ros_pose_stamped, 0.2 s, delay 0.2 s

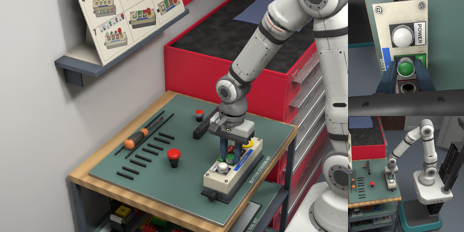R 392 -62 892, 1 -1 -100, 100 0 1, 28. Base. Camera -116 1024 1799, 45 -71 -54, -85 -52 -3
pose: {position: {x: 0.3919, y: -0.0617, z: 0.8920}, orientation: {x: 0.706, y: 0.709, z: -0.002, w: 0.006}}
gripper: {position: 0.0276}
base: {forward: 0.0000, left: 0.0000, turn_left: 0.000}

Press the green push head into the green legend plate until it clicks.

pose: {position: {x: 0.3915, y: -0.0609, z: 0.8970}, orientation: {x: 0.706, y: 0.709, z: -0.002, w: 0.004}}
gripper: {position: 0.0000}
base: {forward: 0.0001, left: 0.0000, turn_left: 0.000}
